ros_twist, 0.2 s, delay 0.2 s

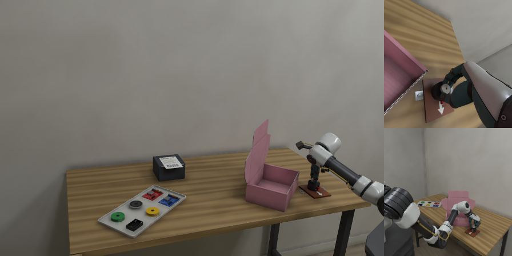R 541 -422 856, 1 1 -100, 50 -87 0, 17, tips 14 30 124, 24 62 125, 6 62 125, -10 42 56, -22 42 51. Base. Camera -51 903 1510, 68 -66 -32, -69 -72 4

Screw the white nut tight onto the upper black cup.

twist: {linear: {x: 0.000, y: 0.001, z: -0.002}, angular: {x: -0.01, y: -0.01, z: -1.77}}
gripper: {position: 0.003}
thumb: {thumb_x: 0.001, thumb_y: 0.012, thumb_z: -0.003}
index: {index_x: -0.001, index_y: 0.005, index_z: 0.000}
middle: {middle_x: 0.000, middle_y: 0.000, middle_z: 0.000}
ring: {ring_x: 0.000, ring_y: 0.000, ring_z: 0.000}
little: {little_x: 0.000, little_y: 0.000, little_z: 0.000}
cmd_vel: {linear: {x: 0.000, y: 0.000}, angular: {z: 0.00}}
